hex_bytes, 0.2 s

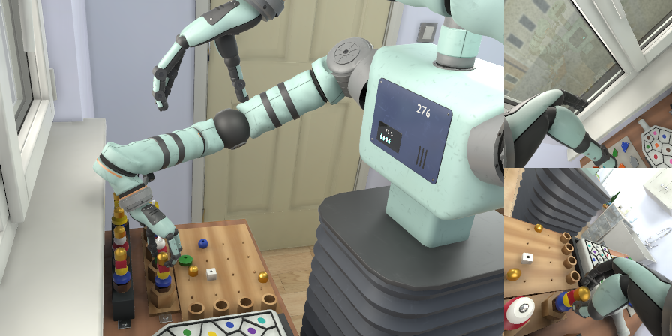R -134 581 740, 0 100 0, 84 0 -55, 26, tips 12 20 104, 20 59 105, 5 59 105. L -45 175 527, 0 100 0, 93 0 37, 81, tips 13 10 103, 18 -89 104, 3 -90 105. Base. Camera 705, 3 45 89, 100 -8 0

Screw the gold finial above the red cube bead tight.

7F97F57FF800800800AB48008008008008008008008008007FC7FF801800800800000800800800800800800800800800800800800
